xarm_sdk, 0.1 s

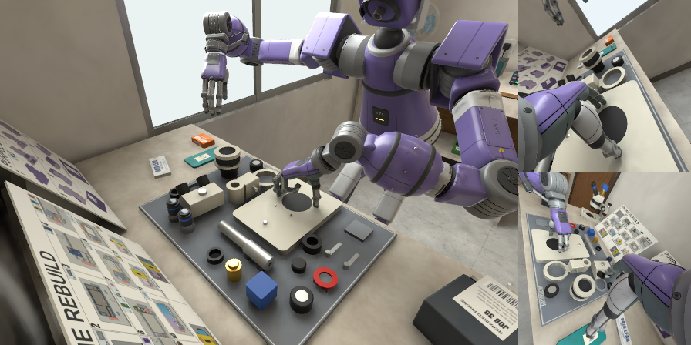R 445 -311 218, 0 0 -100, 76 65 0, 96, tips 15 -12 123, 21 106 124, 4 106 125, -13 107 122. L 450 2 43, 1 0 -100, -26 97 0, 86, tips 15 4 124, 24 -97 125, 6 -97 126, -10 -40 66. Base. Camera 932 361 514, -58 -60 -55, -72 69 -1
right.set_servo_cartesian([445.3, -310.7, 217.8, -179.9, 0.1, 130.2])
right.set_gripper_position(850)
right.move_thumb(15.1, -12.1, 123.1)
right.move_index(21.1, 105.7, 124.2)
right.move_middle(4.0, 106.4, 125.3)
right.move_ring(-12.5, 106.8, 121.6)
left.set_servo_cartesian([449.7, 1.5, 42.6, -179.8, 0.7, -164.9])
left.set_gripper_position(763)
left.move_thumb(15.2, 3.7, 124.4)
left.move_index(24.1, -97.3, 125.5)
left.move_middle(6.1, -97.5, 125.5)
left.move_ring(-10.2, -40.2, 65.7)
base.move(0.0, 0.0, 0.0)

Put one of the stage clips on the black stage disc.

right.move_thumb(14.9, -12.0, 123.1)
right.move_index(21.1, 105.6, 124.3)
right.move_middle(3.9, 106.3, 125.3)
right.move_ring(-12.6, 106.7, 121.6)
left.set_servo_cartesian([449.7, 1.5, 51.6, -179.7, 0.7, -164.9])
left.set_gripper_position(759)
left.move_thumb(15.4, 2.9, 124.5)
left.move_index(24.0, -97.3, 125.5)
left.move_middle(6.1, -97.7, 125.5)
left.move_ring(-10.2, -40.2, 65.8)
base.move(0.0, -0.2, 0.0)
